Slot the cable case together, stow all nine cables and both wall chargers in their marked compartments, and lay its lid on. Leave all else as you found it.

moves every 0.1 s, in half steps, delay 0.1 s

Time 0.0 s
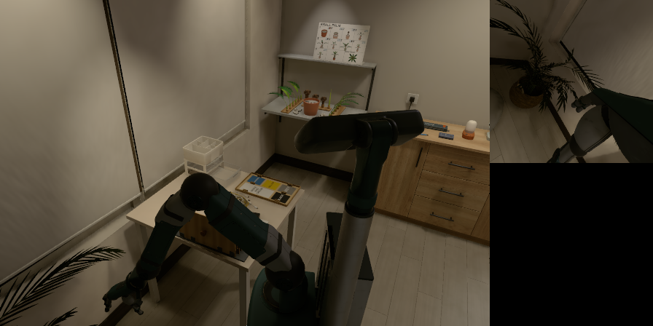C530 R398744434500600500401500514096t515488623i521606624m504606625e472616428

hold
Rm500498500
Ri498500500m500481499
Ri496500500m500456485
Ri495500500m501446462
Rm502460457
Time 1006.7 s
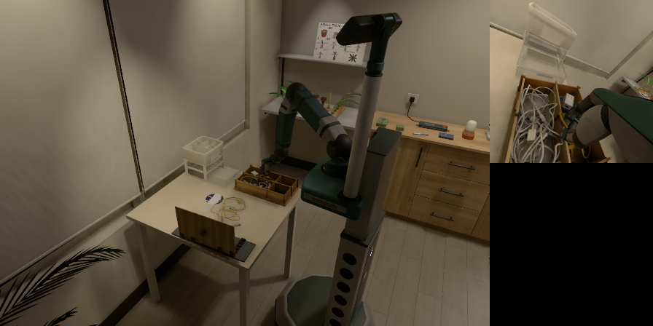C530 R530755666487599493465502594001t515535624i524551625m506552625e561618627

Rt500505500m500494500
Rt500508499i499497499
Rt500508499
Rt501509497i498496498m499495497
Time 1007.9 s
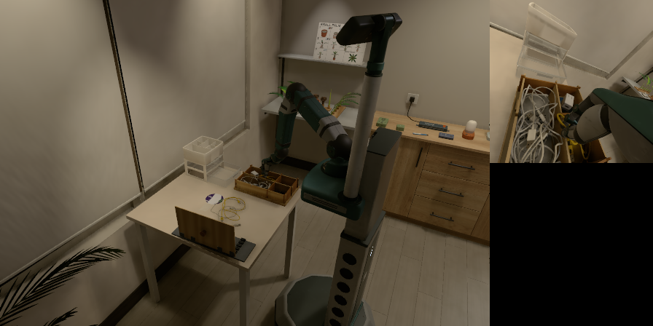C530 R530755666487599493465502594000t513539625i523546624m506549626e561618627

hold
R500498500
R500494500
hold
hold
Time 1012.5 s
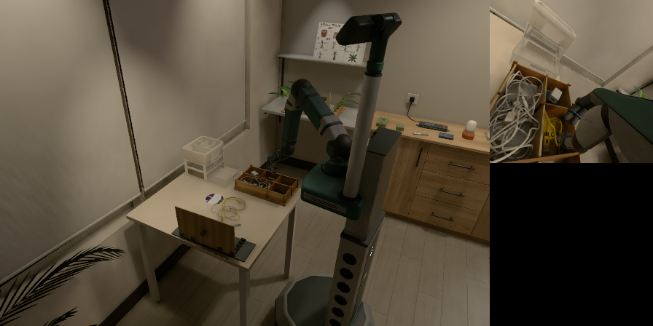C530 R541749671497600503456496590024t515527624i524566625m507566625e568612627

R534452534466510483500
R557484554445516475500
R571502565434518471500
R572506563434516473500
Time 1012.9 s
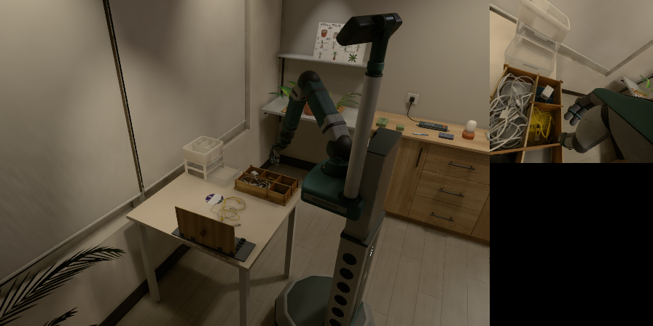C530 R549739677509596475464526590024t515527624i524566625m507566625e576605626

R550504541456510484500
hold
hold
R501500498500500500500
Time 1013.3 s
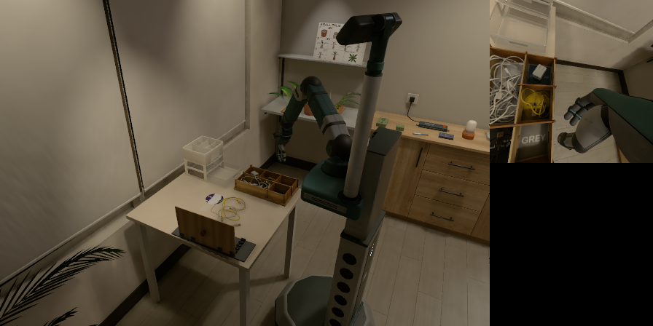C530 R558739683516586451473551582024t515527624i524566625m507566625e579612631

hold
hold
R469516482521490508500t500505500i500497500m500496500
R440532460545480514500
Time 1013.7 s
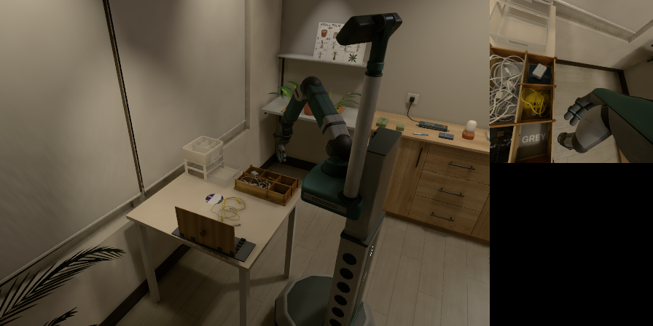C530 R558739683516586451473552581024t515527624i524566625m507566625e579612631

R424538447553476520500t500505500i500497500m500496500
R426540448552476521500t500504500i500496500m500496500
R434546455548478521500t500504500m500496500
R444550461540482519500t500504500i500496500m500496500
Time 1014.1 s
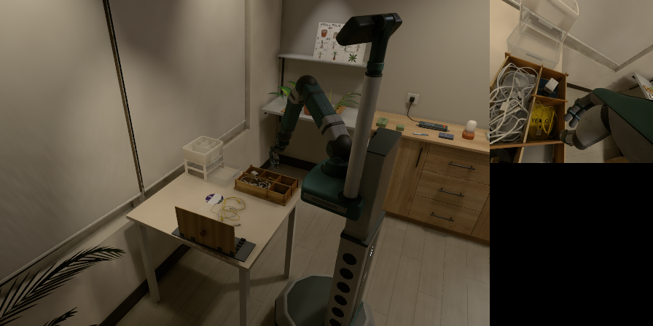C530 R545747675510598483456519588014t515533624i524563625m507561625e571610627

R464552474525490512500t500504500i500496500m500496500
R484552488t500504500i500496500m500496500
R497550501504502505500t500504500i500496500m500495500
R503544506503506506500t500504500i500496500m500495500
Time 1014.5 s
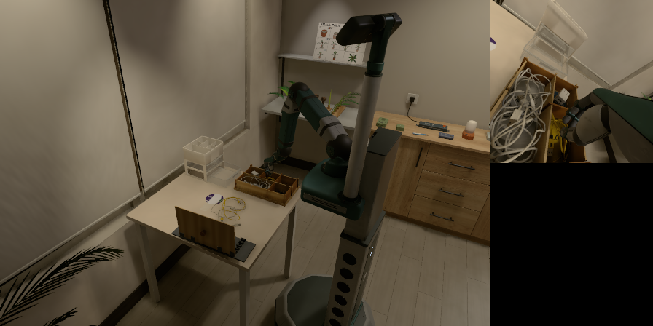C530 R537758671502600503448498586003t515538624i524557625m507555625e564621630

R507540508503508506500t500504500i500496500m500495500
R507540511502506504500t500505500i500496500m500495500
R509542512501502498500t500505500i500495500m500495500
R509534512500498496500t499506500i499495500
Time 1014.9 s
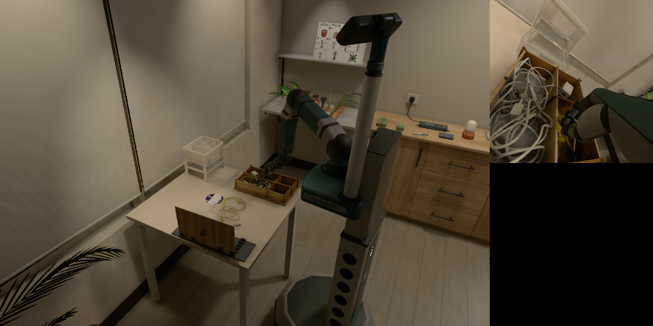C530 R538767673499600504452495588000t516541625i524553625m507550626e563630634

R506504506i499494499
R503468502501498498500t500508498i499496499m499495498
R502442501t500512496i498495498m499493497
R502430501t501516495i498494498m499492496
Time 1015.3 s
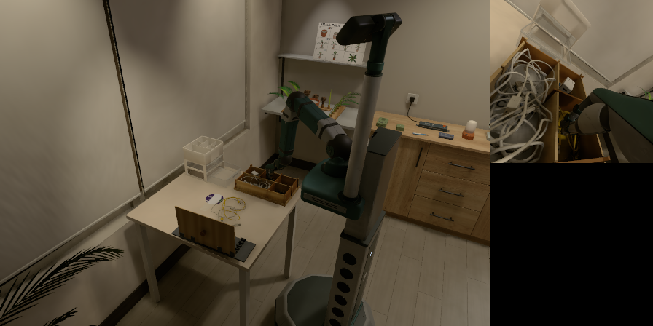C530 R539766674501600505451496587000t516543626i524549625m507549627e565626633

R500428500
R500432500
R500458500
R500484500t500502499i499501500m499501499
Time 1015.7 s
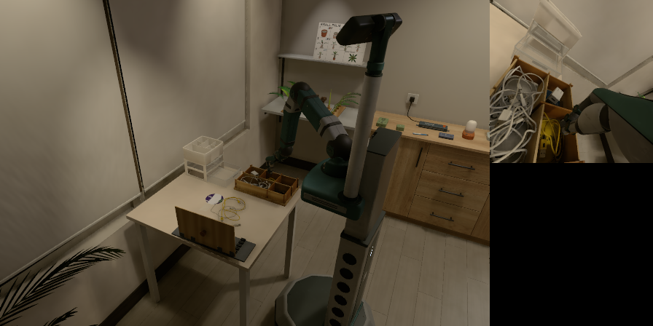C530 R539752674501600505451496587000t516543626i524549625m508549627e567615628

Rt500500498i499502500
Rt500501499
Rt500502499i500499500m499499499
Rt500504499m500499499
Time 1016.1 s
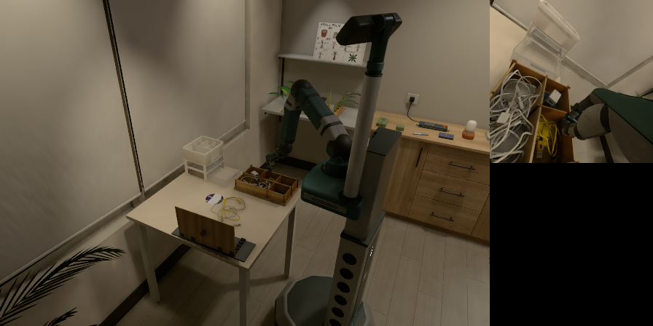C530 R539751674501600505451496587000t515542625i524551625m507551626e567614628

R500492500m500499499
R502458501498500499500t500503499
R509428505493502496500t500502499
R534436522470512487500
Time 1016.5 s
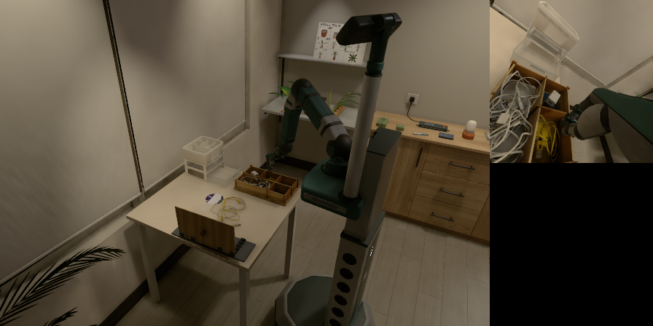C530 R540746675501600504451497587000t515542625i524551626m507551626e569608625

R563464539446522478500t500503499
R584490551427528471500
R586502550426528473500
R558502531452518484500
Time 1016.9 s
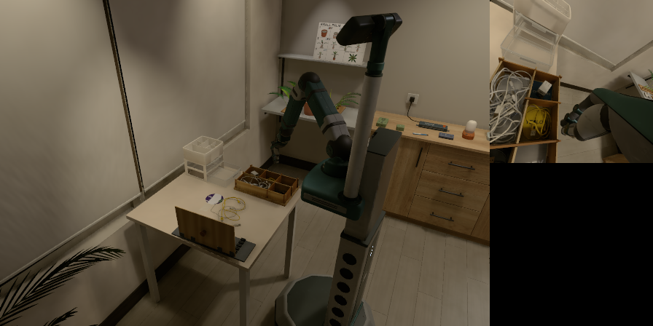C530 R550739679512595472463531588000t515542625i524550626m507551626e576606626

hold
hold
R501502498500500500500
hold
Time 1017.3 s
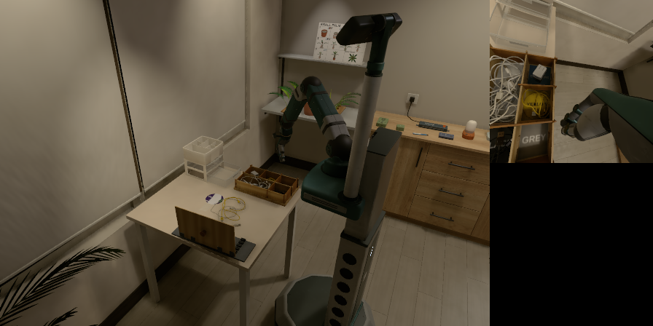C530 R558739682516586451473551582000t515542625i524550626m507551626e578612631

hold
R502500501
hold
hold
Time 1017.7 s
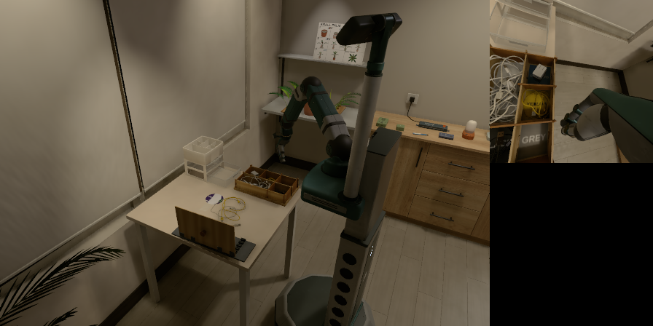C530 R558739683516586451473551582000t515542625i524550626m507551626e579612631

hold
hold
hold
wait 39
R465504473500490500500t500502499i500502500m500500499
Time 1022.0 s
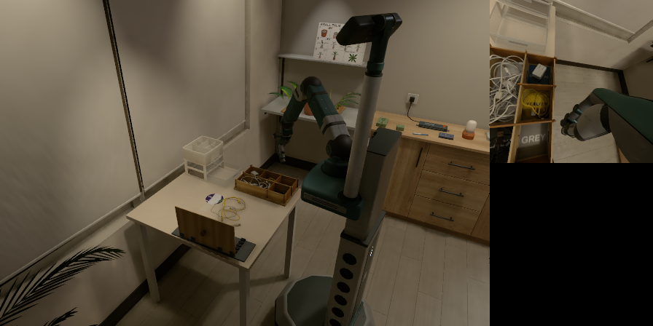C530 R558739683516586451473551582000t515542625i524550626m507551626e579612631

R430506445500482500500t500497500i500503500m500505500
R410506432500476500500t500492500i500509500m500509500
R410504432500476500500t500490499i501511500m500510500
R413504431500476500500t500493500i500510500
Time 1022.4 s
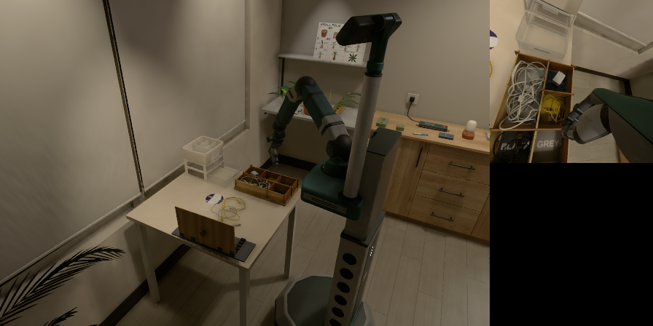C530 R545740672522586454463551578004t515537625i524554626m507557625e572611628

R411506430500474500500t500496500i500506500
R411506430500474500500
R411506430498474499500
R413506431498476499500
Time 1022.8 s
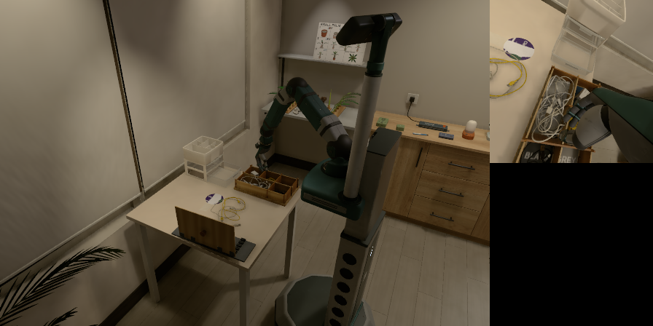C530 R525742657531586459448551568015t515532624i524562626m507562625e558610619

R411506430500476500500
R411506430502476501500
R411504430500474500500
R413506431500476500500
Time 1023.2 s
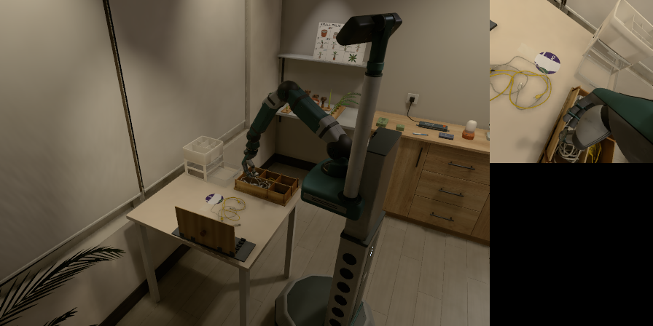C530 R509743644537586465438551559015t515532624i524562626m507562625e550611613

R417506436500478500500
R446504457500486500500
hold
R499500497
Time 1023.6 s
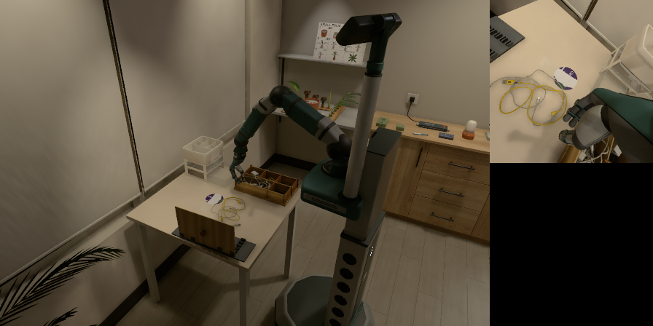C530 R496744634542586470431552550015t515532624i524562626m507562625e541614606

hold
hold
hold
R499498502
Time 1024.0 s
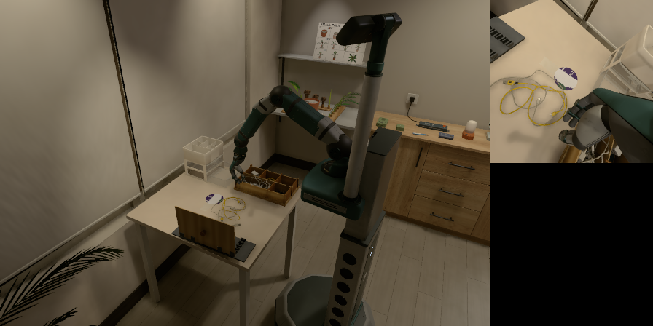C530 R496744634542586470431552550015t515532624i524562626m507562625e541614606

hold
R498498499
hold
hold
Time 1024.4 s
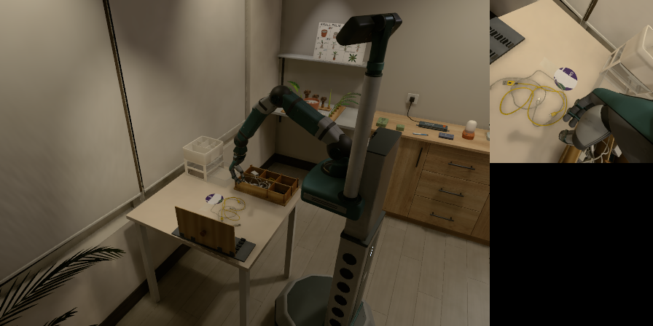C530 R496743634542586470431552550015t515532624i524562626m507562625e541614606

hold
R478516471511486513500t500501500i500499500m500499500
R454534441520472525500
R442542420525464533500
R442544420527464534500
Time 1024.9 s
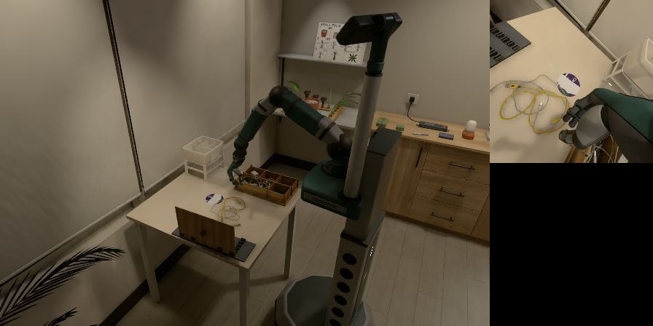C530 R490748627535592482420539545014t515532624i524561626m507561625e537615600

R443544423526464536500
R445546424524466535500
R451552430521472531500
R459558444517478526500
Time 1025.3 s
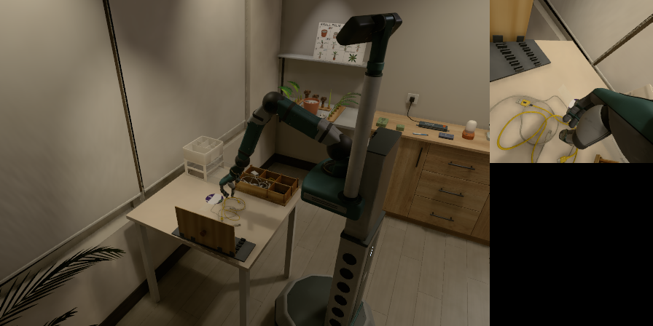C530 R478757613514599505405512527013t515533624i524561626m507561625e529621592

R475564467509488517500
R491562488
R499540495501500503500
R499514497
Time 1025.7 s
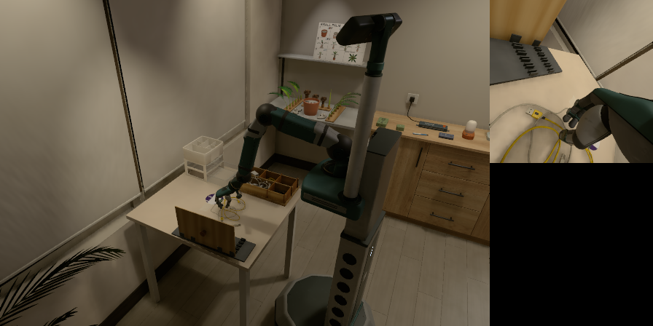C530 R473770608504599511402502521013t515533624i524561626m507561625e524633591

R501502498
hold
hold
hold
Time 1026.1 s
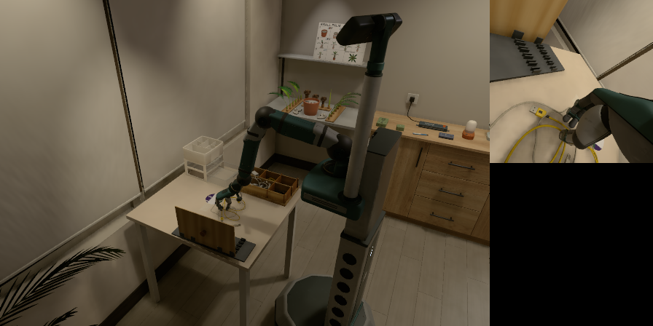C530 R473770607503599511402501521013t515533624i524561626m507561625e524633591

R506508501
R511516504503498499500
R511520504
R508518502
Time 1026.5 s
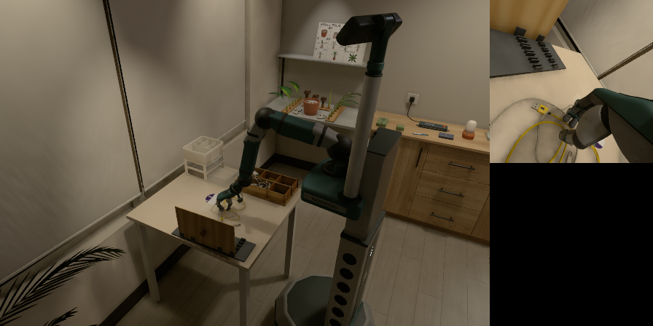C530 R475772608503599512402501520013t515533624i524561626m507561625e524634591

R504516500
R500514500
hold
R500504500
